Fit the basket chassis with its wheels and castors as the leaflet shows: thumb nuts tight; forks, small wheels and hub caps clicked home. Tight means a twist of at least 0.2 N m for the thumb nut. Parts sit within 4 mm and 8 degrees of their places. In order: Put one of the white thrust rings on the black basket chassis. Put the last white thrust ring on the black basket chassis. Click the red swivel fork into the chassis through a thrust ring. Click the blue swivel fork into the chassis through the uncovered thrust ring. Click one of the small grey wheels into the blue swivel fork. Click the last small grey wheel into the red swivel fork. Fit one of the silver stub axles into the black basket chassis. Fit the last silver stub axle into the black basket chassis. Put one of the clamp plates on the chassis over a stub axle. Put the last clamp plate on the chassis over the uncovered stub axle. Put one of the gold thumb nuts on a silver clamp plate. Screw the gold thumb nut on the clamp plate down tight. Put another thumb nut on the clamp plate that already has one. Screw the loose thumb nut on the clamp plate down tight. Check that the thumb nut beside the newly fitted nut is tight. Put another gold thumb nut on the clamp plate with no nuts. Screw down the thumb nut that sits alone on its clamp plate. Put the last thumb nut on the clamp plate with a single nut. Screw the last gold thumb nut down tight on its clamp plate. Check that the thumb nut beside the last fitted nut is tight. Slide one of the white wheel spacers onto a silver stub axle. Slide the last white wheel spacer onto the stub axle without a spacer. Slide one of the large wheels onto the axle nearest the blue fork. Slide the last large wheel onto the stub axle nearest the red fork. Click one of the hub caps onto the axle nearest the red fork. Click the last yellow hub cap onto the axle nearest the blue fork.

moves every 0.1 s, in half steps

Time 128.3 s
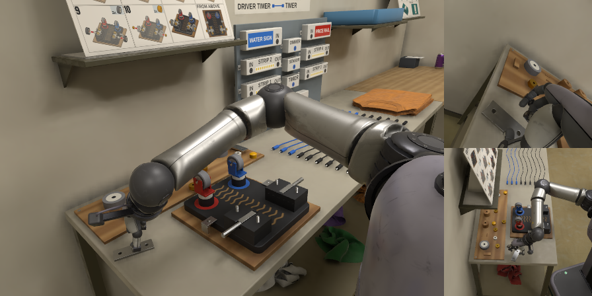C524 R450602372483598492458500591025t513513590i513565591m505536563r492534556e525542400

R502540499
R501532497
R501522497
hold
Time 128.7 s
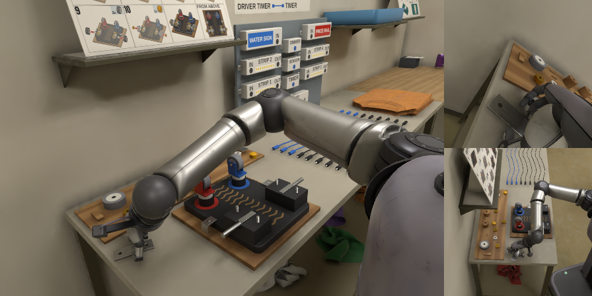C524 R450608372483598492458500591025t513513590i513565591m505536563r492534556e525545399

hold
hold
Rt501504500i501495500
hold
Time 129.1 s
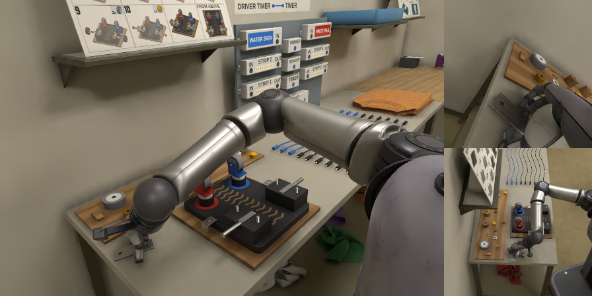C524 R450609372483598492458500591024t513514590i513564591m505536563r492534556e524545399

hold
Rt500502500i500495500
hold
Rt500502500i500496500
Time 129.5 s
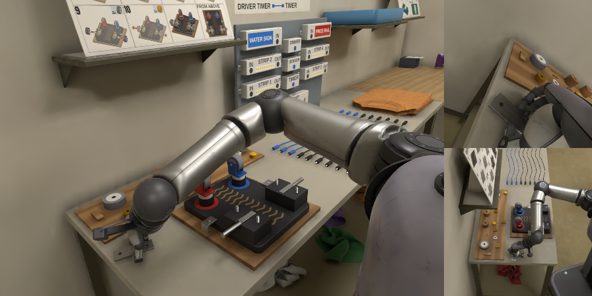C524 R450609372483598492458500591017t514518590i514558591m505536563r492534556e524545399

Rt500503500i500495500
Rt501504500
Rt500499500i500499500
Rt500502499i500498498m500500498r500500498
Rt500503499i501497498m500500497
Rt500505499i501496499r500500497
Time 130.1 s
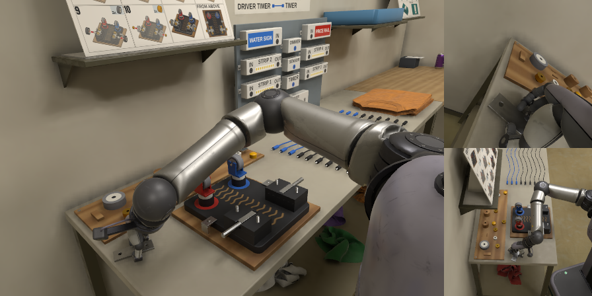C524 R450609372483598492458500591014t514520590i515556591m505537561r492534554e525545399

Rm500500497
Rt500503499m500500497r500500498
Rr500500498
Ri500495498m500500497r500500498
hold
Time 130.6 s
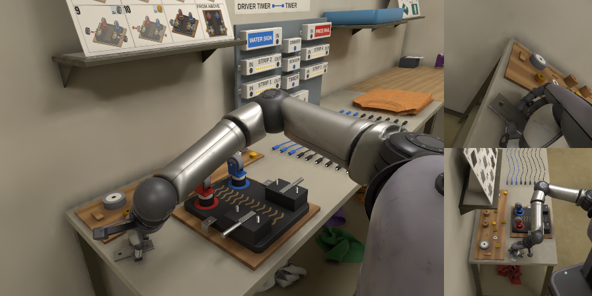C524 R450609372483598492458500591014t514520591i514556592m505537556r492534551e525545399

R500498500t500505498i501493497m500500498r500501498
R500490500t501508497i502490496m500501498
R502482499t501509496r500501498
R501476497t501510496i502489495m500501498r500501498
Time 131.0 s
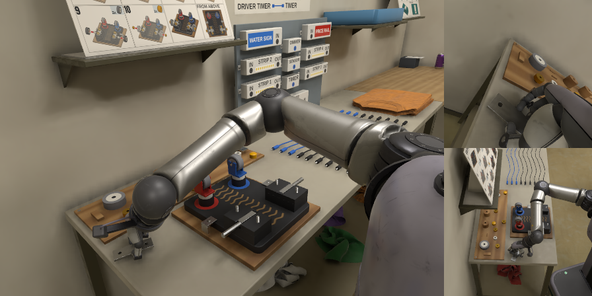C524 R450608373483598492458500591014t514520591i515556592m505537554r492535549e525544400

R501476497t500510496
R501482497
hold
R501494497
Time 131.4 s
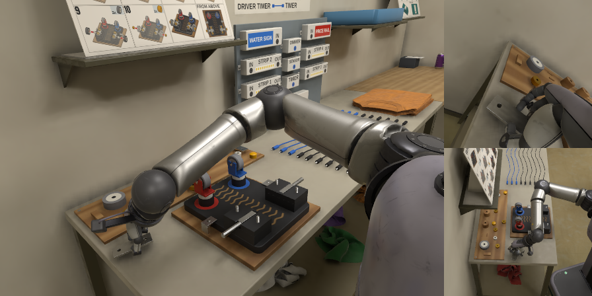C524 R450605372483598492458500591014t514520591i515556592m505538553r492536548e525543400

hold
hold
R513480498500488500500
R529466500498474501500e551492528
R547458502498456501500e577492539
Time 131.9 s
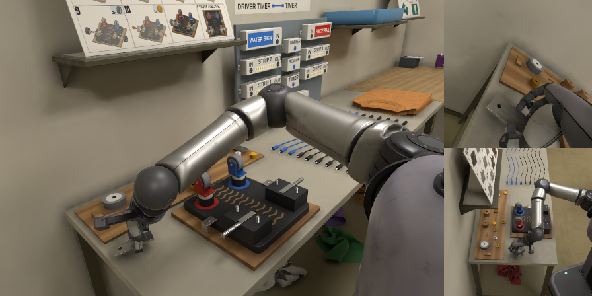C524 R451603372484598491454500589014t514520591i515556592m505538553r492536548e528542401

R560462503497444502500
R567466503497438502500
R570470503497434502500
R570472503496434501500
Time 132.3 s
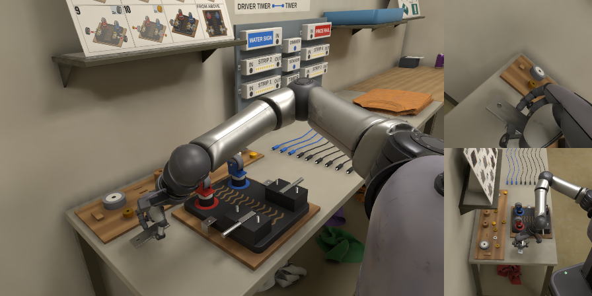C524 R459598373486598486432501573014t514520591i515556592m505538553r492536548e544542408

R570472503496434501500
R569472502496434501500
R569470502494432502500
R569472502494432502500
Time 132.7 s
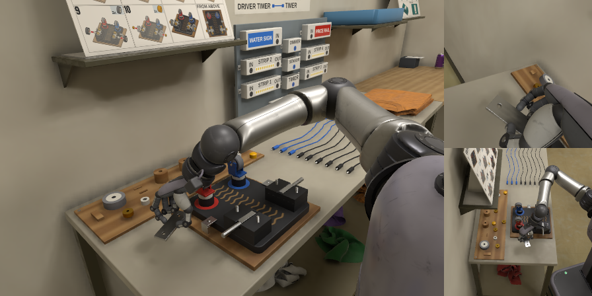C524 R472594374493597479409503541014t514520591i515556592m505538553r492536548e562543411

R569472502496432501500
R567472503496432501500
R567472503496432501500
R567470503494432499500
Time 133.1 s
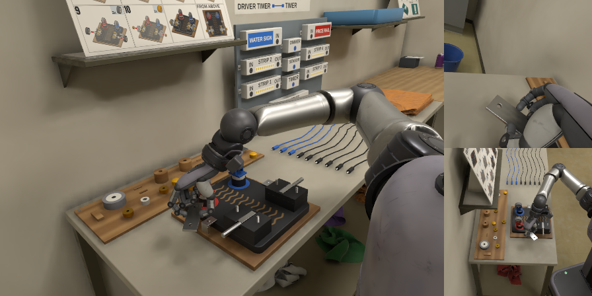C524 R483590375502597475400503505014t514520591i515556592m505538553r492536548e576547411

R567472503496432498500
R568472500496432498500
R568472500496432498500
R568472500495432496500
